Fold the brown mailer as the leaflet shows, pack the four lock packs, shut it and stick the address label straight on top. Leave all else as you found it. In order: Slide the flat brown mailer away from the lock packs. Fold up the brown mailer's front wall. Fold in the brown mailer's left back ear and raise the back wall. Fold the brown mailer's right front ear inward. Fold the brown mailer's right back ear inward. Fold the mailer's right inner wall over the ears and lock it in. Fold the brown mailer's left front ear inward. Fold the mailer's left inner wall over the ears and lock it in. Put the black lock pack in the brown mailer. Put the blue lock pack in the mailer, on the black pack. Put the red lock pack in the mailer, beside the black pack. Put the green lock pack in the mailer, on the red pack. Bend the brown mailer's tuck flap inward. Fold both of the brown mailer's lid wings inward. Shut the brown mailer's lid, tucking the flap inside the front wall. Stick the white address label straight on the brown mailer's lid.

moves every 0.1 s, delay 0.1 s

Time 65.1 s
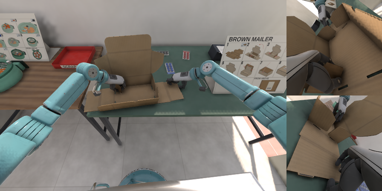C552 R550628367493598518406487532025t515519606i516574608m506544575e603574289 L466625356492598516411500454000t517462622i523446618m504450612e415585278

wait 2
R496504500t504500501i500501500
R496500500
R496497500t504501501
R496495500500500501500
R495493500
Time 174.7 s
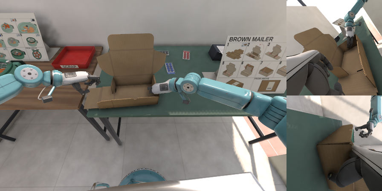C552 R519622353486577562401494485003t515540623i521558623m505558624e606573287 L441603339530594516421534448024t516480606i516426608m506457574e377557258

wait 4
L500500502
hold
hold
L494518489500498499500
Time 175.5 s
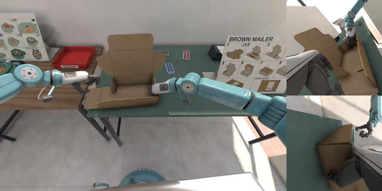C552 R519622354486578561401494485003t514539622i521558623m505558624e605573288 L441603340530594516421534449024t516480606i516426608m506457574e377557258

L487535477501497498500
L484542468502496498500
L487538465502495498500
L496527459501495497500e489495466
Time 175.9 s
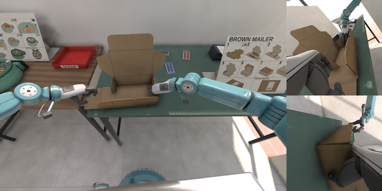C552 R519622353486578561401494485003t514539622i521558623m505558624e605573288 L436618327531593521425537445024t516480606i516426608m506457574e373561245

L505514456501496497500
L513505472
L519502492500499500500
L521501503
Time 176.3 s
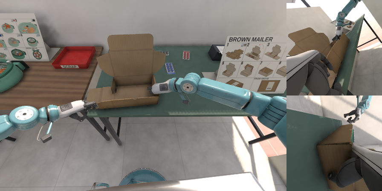C552 R519622354486578561401494485003t514539622i521558623m505558624e605573288 L440622315533592523429540442024t516480606i516426608m506457574e371558238

L519501506
L509501518500503500500
L500501530500507500500
L500501536500510499500
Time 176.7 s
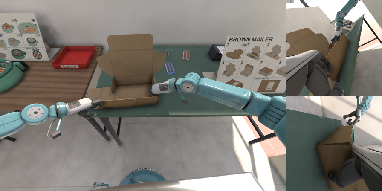C552 R519622354486578561401494485003t514539622i521558623m505558624e605573288 L445622320533592522427540445024t516480606i516426608m506457574e372560243

L506501537500511499500
L514501535500513500500
L521501531500516500500e526512541
L527501524500517500500
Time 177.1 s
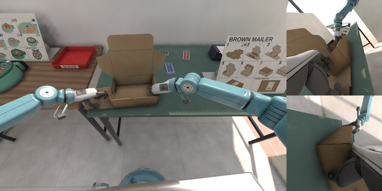C552 R519622354486578561401494485003t514539622i521558623m505558624e605573288 L450622335538591515417541462024t516480606i516426608m506457574e383570260

L531501516500517500500
L532501507500518500500i500499500
L532500499500518500500
L529500490500517500500
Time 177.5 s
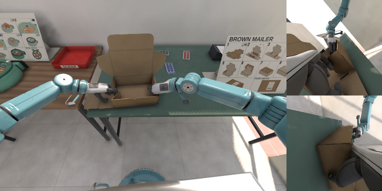C552 R519622353486578561401494485003t514539622i521558623m505558624e605573288 L463622338542591505410542485024t516480606i516426608m506457574e395573272

L524501485500516500500
L514501489500511500500
hold
hold
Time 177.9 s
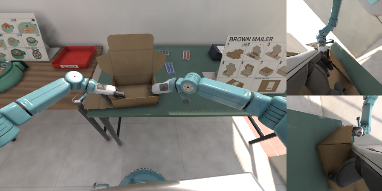C552 R519622353486578561401494485003t514539622i521558623m505558624e605573288 L470622333542591498409542499024t516480606i516426608m506457574e399573275

L499501503499499500500
L492501509499493500500
L483501516500487501500e490495494
L477501515500484501500
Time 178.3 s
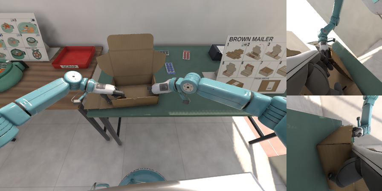C552 R519622353486578561401494485003t514539622i521558623m505558624e605573288 L468622335542591500409542493024t516480606i516425608m506457574e398573275

L476501510500484502500
L477502504499484503500
L475500502499484504500
L466497506499485507500
